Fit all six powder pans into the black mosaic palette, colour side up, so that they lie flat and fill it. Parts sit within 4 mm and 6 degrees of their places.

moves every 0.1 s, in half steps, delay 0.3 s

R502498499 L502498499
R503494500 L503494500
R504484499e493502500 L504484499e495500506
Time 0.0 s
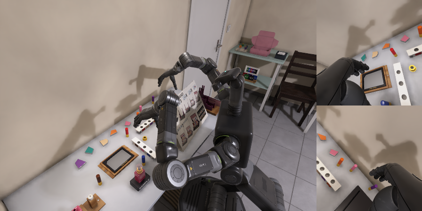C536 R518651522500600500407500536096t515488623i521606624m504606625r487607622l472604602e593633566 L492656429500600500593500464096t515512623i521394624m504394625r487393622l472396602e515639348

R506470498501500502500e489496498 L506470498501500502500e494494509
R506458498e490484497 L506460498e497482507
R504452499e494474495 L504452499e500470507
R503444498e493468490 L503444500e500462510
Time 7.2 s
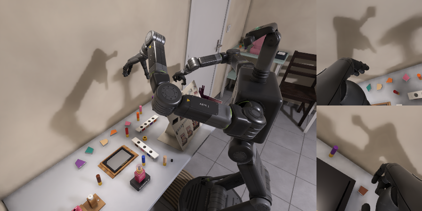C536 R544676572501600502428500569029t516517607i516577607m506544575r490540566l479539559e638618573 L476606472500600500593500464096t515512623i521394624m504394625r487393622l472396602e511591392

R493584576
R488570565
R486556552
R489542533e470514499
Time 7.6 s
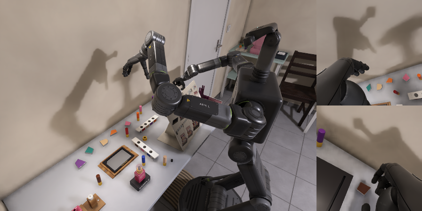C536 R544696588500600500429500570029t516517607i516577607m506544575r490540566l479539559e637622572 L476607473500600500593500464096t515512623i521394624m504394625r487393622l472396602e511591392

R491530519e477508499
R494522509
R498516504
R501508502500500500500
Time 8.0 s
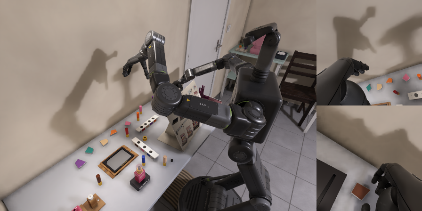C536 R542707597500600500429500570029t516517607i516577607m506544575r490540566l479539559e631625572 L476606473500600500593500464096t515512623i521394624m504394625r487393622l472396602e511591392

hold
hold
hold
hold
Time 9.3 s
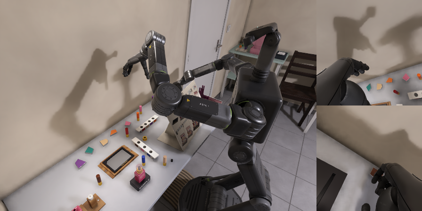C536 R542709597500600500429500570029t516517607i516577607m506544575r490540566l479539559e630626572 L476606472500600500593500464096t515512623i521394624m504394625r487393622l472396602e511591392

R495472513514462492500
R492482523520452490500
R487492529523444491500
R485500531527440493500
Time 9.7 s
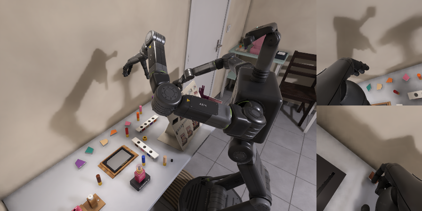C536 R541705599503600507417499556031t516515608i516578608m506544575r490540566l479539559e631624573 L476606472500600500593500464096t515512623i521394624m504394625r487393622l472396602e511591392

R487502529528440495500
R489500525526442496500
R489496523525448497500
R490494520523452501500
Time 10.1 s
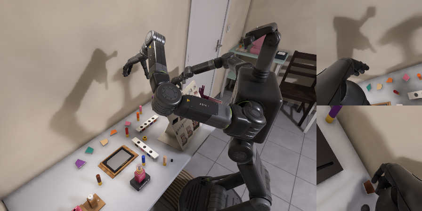C536 R538704607502597526401497517031t516515608i516578608m506544575r490540566l479539559e629624573 L476606472500600500593500464096t515512623i521394624m504394625r487393622l472396602e511591392

R488496518521456502500
R488496518520458503500
R487498519518458504500e490544493
R487502519517458503500e486552488
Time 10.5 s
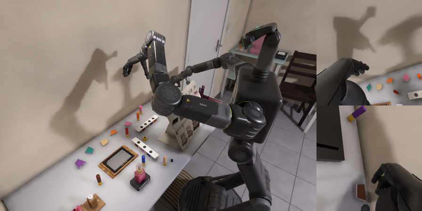C536 R535704612491591540402498482031t516515608i516578608m506544575r490540566l479539559e627625572 L476606472500600500593500464096t515512623i521394624m504394625r487393622l472396602e511591391

R489510515515464504500e483544487
R491516509512472503500e479538488
R496516505508482504500e483528490
R500514500504490502500
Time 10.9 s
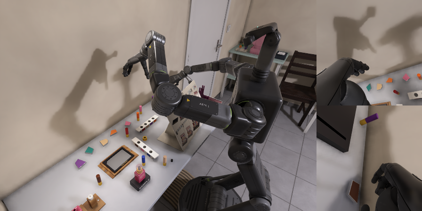C536 R531705617476586545411499455031t516515608i516578608m506544575r490540566l479539559e624634570 L476606472500600500593500464096t515512623i521394624m504394625r487393622l472396602e511591391

R502508499503496500500
hold
hold
hold
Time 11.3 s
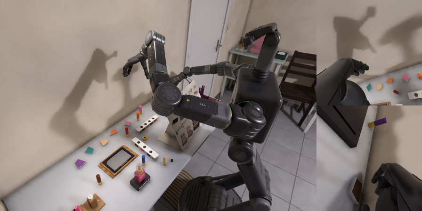C536 R531709618471584546415499447031t516515608i516578608m506544575r490540566l479539559e622638569 L476606472500600500593500464096t515512623i521394624m504394625r487393622l472396602e511591391

R495506494
R491514491
R493524490
R496528495
R498530494
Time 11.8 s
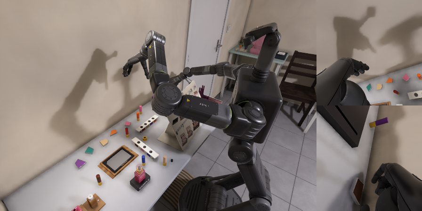C536 R530711617471584546415500447031t516515608i516578608m506544575r490540566l479539559e621639568 L476606472500600500593500464096t515512623i521394624m504394625r487393622l472396602e511591391

R499524496500502500500
R500516497
R502508499
hold
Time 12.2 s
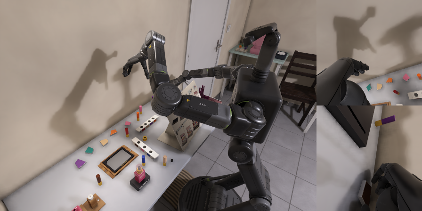C536 R529717617471584546415500447031t516515608i516578608m506544575r490540566l479539559e618644566 L476606472500600500593500464096t515512623i521394624m504394625r487393622l472396602e511591391

hold
L500498497
hold
hold
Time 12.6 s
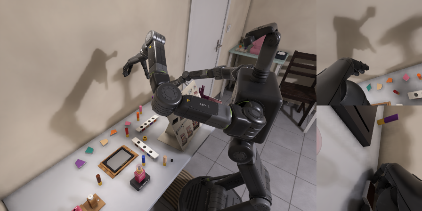C536 R529718617471584547415500448031t515515607i516578608m506544575r490540566l479539559e617644566 L476606472500600500593500464096t515512623i521394624m504394625r487393622l472396602e511591391

R500498497
R500496497
hold
hold
Rt501505499i500495500
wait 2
Rt501504500i501495500
Ri501495500
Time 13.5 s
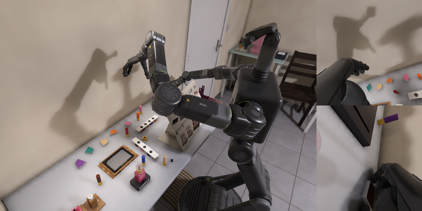C536 R529718617471584546415500448028t516517607i516576608m506544575r490540566l479539559e617644566 L476606472500600500593500464096t515512623i521394624m504394625r487393622l472396602e511591392

Rt500501500i500499499
Ri500498498m500500499r500500499
Rt500503499i501496498m500500497r500500497l500501498
Rt500504498i501495498l501500497
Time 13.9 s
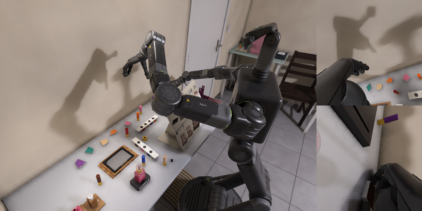C536 R529718617471584546415500448023t517520607i517572608m506544575r490540566l479539559e617644566 L476606472500600500593500464096t515512623i521394624m504394625r487393622l472396602e511591391

Rt500502499i501497499m500500497r500500497l501501497
Rt500501499i500498499m500500497r500500497l501501497
Rm500500497r500500497
Rm500500497r500501498l500501498
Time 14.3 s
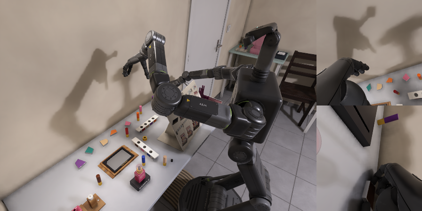C536 R529718617471584546415500448023t517520607i517572607m506544571r490540563l479539556e617644566 L476606472500600500593500464096t515512623i521394624m504394625r487393622l472396602e511591391

Ri500497500m500500497r500501498
hold
R503488498
R506474498
R518458497502498499500
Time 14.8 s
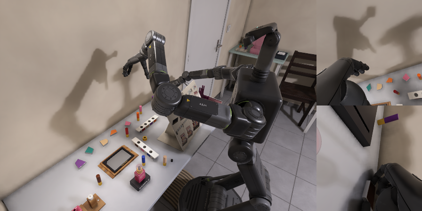C536 R529718617471584546415500448023t517520606i517573608m506544567r490541560l479541554e617644566 L476606472500600500593500464096t515512623i521394624m504394625r487393622l472396602e511591391

R535442497499494498500
R558432495499488498500
R579428493499484496500r499501500
R586428483498480494500
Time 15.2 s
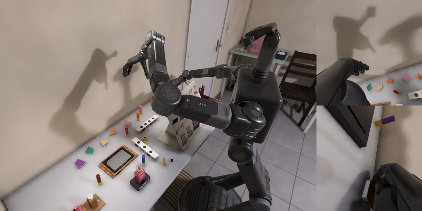C536 R531713617471584547415501447023t517520606i517573608m506544567r490541560l479541554e624639569 L476606472500600500593500464096t515512623i521394624m504394625r487393622l472396602e511591391

R577428470496476495500t500502500i501496499r500501499l500500499
R552424455498474497500t500503499m500501498r500501498
R520420442498474497500i501495498l500501498
R491418433498472497500t500504499m500501497r500501498
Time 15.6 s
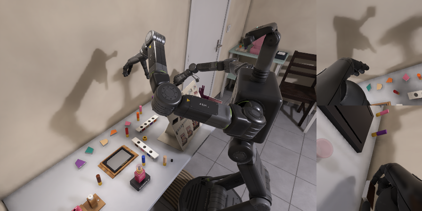C536 R547698615468585542423502437023t517520606i517573608m506544567r490541560l479541554e641628571 L476606472500600500593500464096t515512623i521394624m504394625r487393622l472396602e511591391

R471416429497470500500t500505499i501494498r500501498l500501498
R464414430498470501500e486488505
R463412431500470503500t499504498m500500499e484488504
R467408430499470506500t499502499i500497499
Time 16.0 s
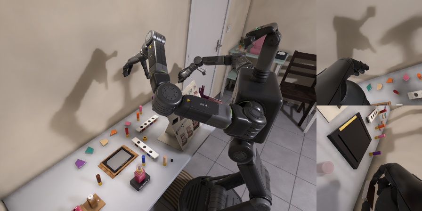C536 R549682602463586534436503423023t517520607i517572608m506545564r490542558l478542552e646621571 L476606472500600500593500464096t515512623i521394624m504394625r487393622l472396602e511591391

R477406433499474506500t500501499i500498499m500500501r500500501l501499501
R486408439499478506500t500501499m500499502r500499502l501499502
R497418451501482504500m500499503
R505432462501486504500
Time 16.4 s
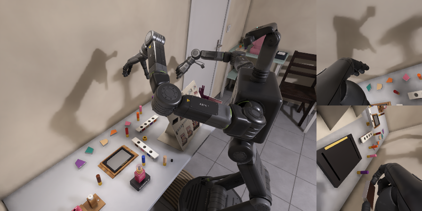C536 R542664588454585525454501411023t517520607i517572608m506545563r490543556l478542551e644619572 L476606472500600500593500464096t515512623i521394624m504394625r487393622l472396602e511591392

R511450475500492503500r500500501l500500501
R510466483498494501500
R506476488
R504484492
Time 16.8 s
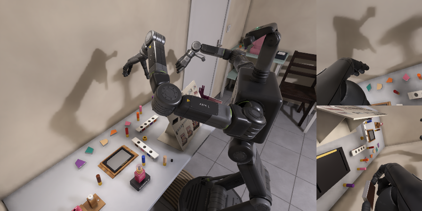C536 R541648579449584520465501406023t517520606i517573608m506544566r490542558l479541553e644617572 L476606472500600500593500464096t515512623i521394624m504394625r487393622l472396602e511591392

R504492495
hold
hold
hold
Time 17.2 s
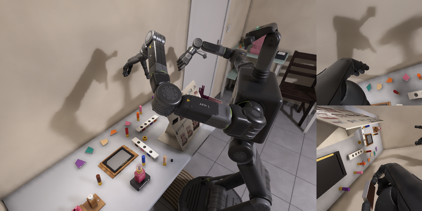C536 R542644577448584518467500406023t517520606i517573608m506544566r490542559l478541553e644617572 L476606472500600500593500464096t515512623i521394624m504394625r487393622l472396602e511591392

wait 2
B502504503
B507512508
B512522515
B516530520
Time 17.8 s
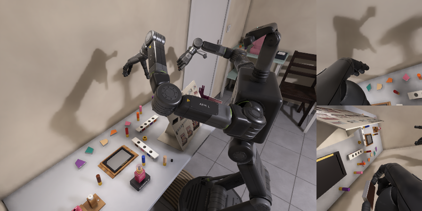C536 R542645577448584518467500406023t517520606i517573608m506544566r490542559l478541553e644617572 L476606472500600500593500464096t515512623i521394624m504394625r487393622l472396602e511591391

B520539526
L494502492500500500500 B523545530
B526551534
B528555537
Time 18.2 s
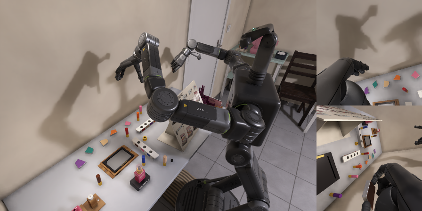C536 R524644563447583515472500404023t517520606i517573608m506544566r490542559l478541553e625617564 L464606454500600500595500470096t515512623i521394624m504394625r487393622l472396602e503591375

L503496501 B530559540
B530561541
B531562542
B530561541
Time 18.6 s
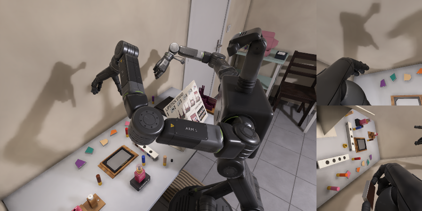C536 R491645535446584509483500401023t517520606i517573608m506544566r490542559l478541553e593617547 L444606421500600500598500480096t515512623i521394624m504394625r487393622l472396602e492591347

B529559540
B528556538
B527551535
B523544530
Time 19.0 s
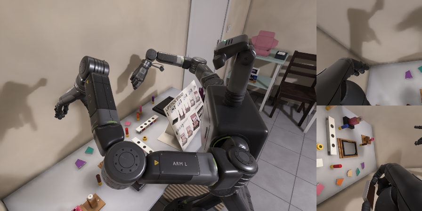C536 R459644498445584502495500400023t517520606i517573608m506544566r490542559l478541553e559617523 L425607379500600500600500493096t515512623i521394624m504394625r487393622l472396602e483591312

B520539526
B516531521
B512523515
B507513509
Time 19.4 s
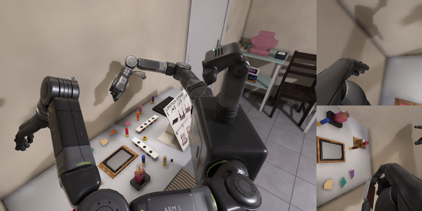C536 R437645468445584497505500400023t517520606i517573608m506544566r490542559l478541554e534616503 L415606346500600500600500502096t515512623i521394624m504394625r487393622l472396602e479591286

B503505504
hold
hold
hold
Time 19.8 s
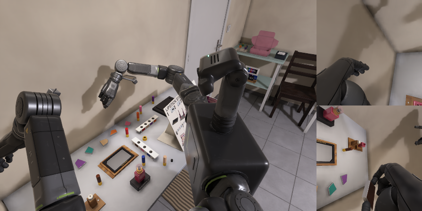C536 R431644457445584496508500400023t517520606i517573608m506544566r490542559l478541554e527616495 L413606334500600500600500505096t515512623i521394624m504394625r487393622l472396602e478591276

hold
hold
hold
hold
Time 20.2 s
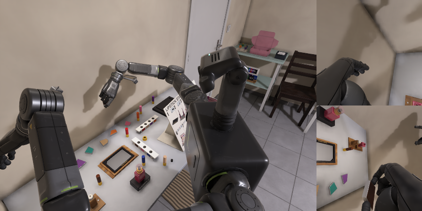C536 R431645459445584495508500400023t517520606i517573608m506544566r490542559l478541554e526617495 L413606336500600499600500505096t515512623i521394624m504394625r487393622l472396602e478591277

hold
hold
R504498499
R514504497
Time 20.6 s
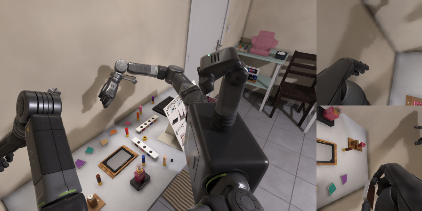C536 R431644458445584495508500400023t517520606i517573608m506544566r490542559l478541554e526617495 L413606336500600500600500505096t515512623i521394624m504394625r487393622l472396602e478591276

R526514497
R544530495500498500500
R560546494500494502500
R569562488497488507500
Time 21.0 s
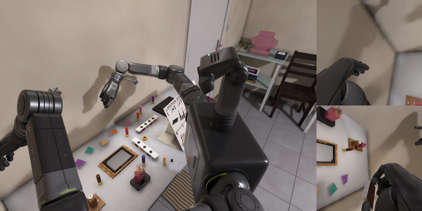C536 R433646458445584496508500400023t517520606i517573608m506544566r490542559l478541554e529616496 L413606336500600500600500505096t515512623i521394624m504394625r487393622l472396602e478591276

R573576477496480511500
R566584466497472513500
R557586458499468513500
R543586450500464510500
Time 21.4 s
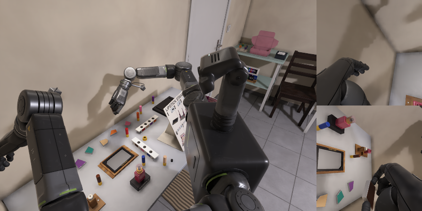C536 R446659456442581490516499401023t517520606i517573608m506544566r490542559l478541554e542611498 L413606336500600500600500505096t515512623i521394624m504394625r487393622l472396602e478591276

R535586442501462506500
R524586438504462499500
R517586435507464494500
R509586437506466491500
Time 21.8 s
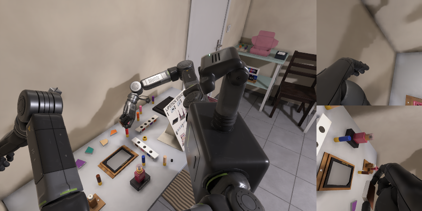C536 R456677445441577475540500408023t517520606i517573608m506544566r490542559l478541554e541612498 L413606336500600500600500505096t515512623i521394624m504394625r487393622l472396602e478591276

R504584442506470489500t500502499i500497500
R501576455506476489500r500500499
R501566467505484493500l500500499e451538480
R502550479503490495500t500503499i501496499m500500499
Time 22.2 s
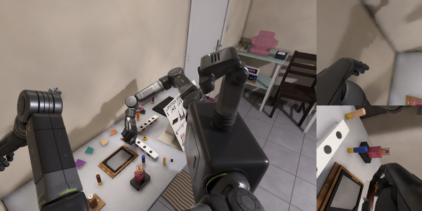C536 R458696432453581464561501421023t517520606i517573608m506544566r490542559l478541554e527624495 L413606336500600500600500505096t515512623i521394624m504394625r487393622l472396602e478591277

R501536487502494498500t500502499
R501526494t499501499i500497499
R502518498t500501499
Rm500500501l501500501
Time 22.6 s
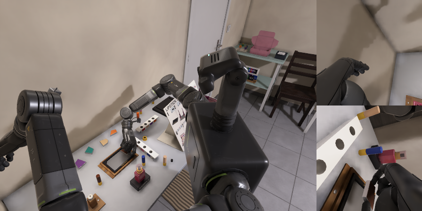C536 R458708427460584462568500427023t517521606i517573608m506544565r490542558l478541553e519631491 L413606336500600500600500505096t515512623i521394624m504394625r487393622l472396602e478591277

Rr500500501
hold
hold
R502504500
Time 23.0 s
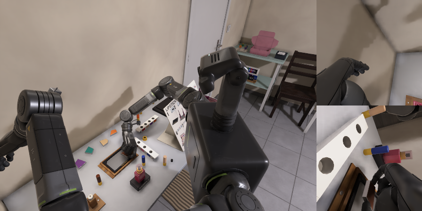C536 R458711427460584462568500427023t517520606i516573608m506544566r490542559l479541553e519633491 L413606336500600500600500505096t515512623i521394624m504394625r487393622l472396602e478591277

R502510500500498500500
R504510497
R502504498
R504502497
R504502499
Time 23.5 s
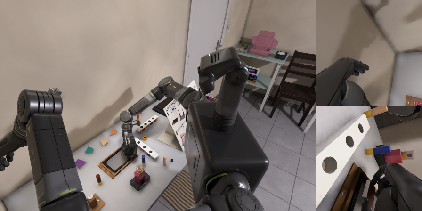C536 R459713427461584462569499428023t517520606i516573608m506544566r490542559l479541554e518634490 L413606336500600500600500505096t515512623i521394624m504394625r487393622l472396602e478591277

hold
hold
hold
R504498497
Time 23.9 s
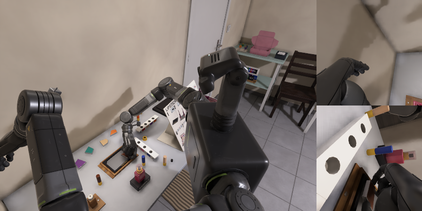C536 R459714427461584462569499428023t517520606i516573608m506544566r490542559l479541554e518634490 L413606336500600500600500505096t515512623i521394624m504394625r487393622l472396602e478591277

hold
R502496498
R502496498
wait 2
Rt499500500i500498500
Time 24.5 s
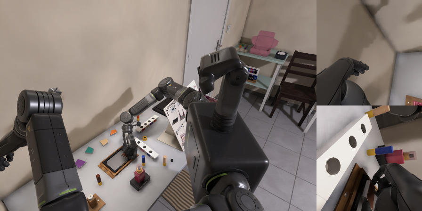C536 R459714427461584462569499428023t517520606i516573608m506544566r490542559l479541554e518634490 L413606336500600500600500505096t515512623i521394624m504394625r487393622l472396602e478591277

Rt499500500i500499500
Rt500499500i500501500
Rt500498500i500502500
Rt499498500i500502500
Rt500499500i500502500m500500501r500500501l500500501
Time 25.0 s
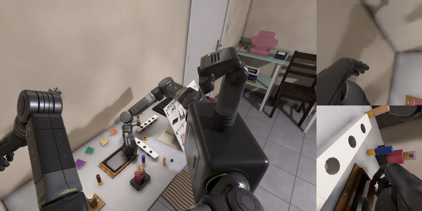C536 R459714427461584462569499428023t517520606i516573608m506544566r490542559l479541554e518634490 L413606336500600500600500505096t515512623i521394624m504394625r487393622l472396602e478591277

Ri500501499m500500504r500500502l500499502
Rm500500506r499500503l500500503
Rm500500506l500500503
Rr500500502l500500502
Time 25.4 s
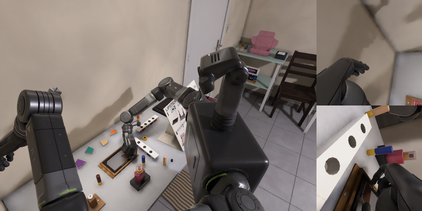C536 R459714427461584462569499428026t516518606i516575608m506544567r490542560l479541554e518634490 L413606336500600500600500505096t515512623i521394624m504394625r487393622l472396602e478591277

Rm500500502r500500502l500500502
Rm500500501
Rr500500502l500499501
R502490498t499497501i499504501m500500501r500499501
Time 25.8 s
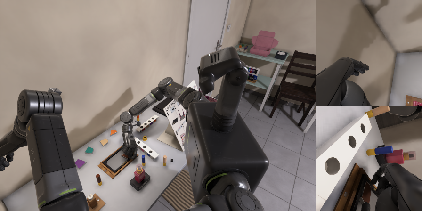C536 R459714427461584462569499428026t517518606i516575607m506544573r490542564l478540558e518634490 L413606336500600500600500505096t515512623i521394624m504394625r487393622l472396602e478591277

R500476498500502500500r500499501
R495464497502514498500r500499501l501500501
R489456498500530492500l501500501
R481456496499546484500r500499501
R471462498497558478500
